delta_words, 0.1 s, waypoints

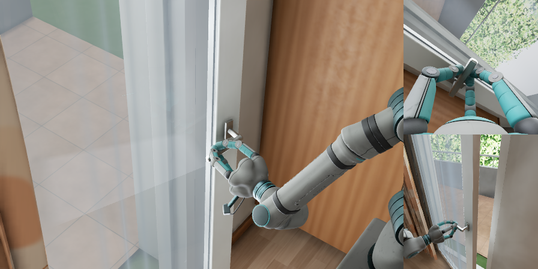R 56 1251 1335, -60 0 80, -13 -99 -10, 9, tips 0 -29 178, 6 2 177, -7 2 177. Camera 2302, 1 67 74, 100 -1 0

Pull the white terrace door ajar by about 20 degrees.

R right 17 down 1 near 30 cw 3 open 14t500530483i467481469m534482469
